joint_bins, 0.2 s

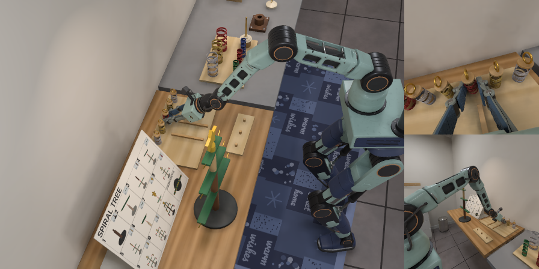R joints -1 60 -3 89 -153 22 -15, 786 -59 837, 77 -19 -61, -24 -97 0, 27. Torso joints 362. Base. Camera 540 1231 2435, 5 -60 -80, -100 -2 -5

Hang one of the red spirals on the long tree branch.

126 120 126 132 131 124 126 40 128 128 128 128
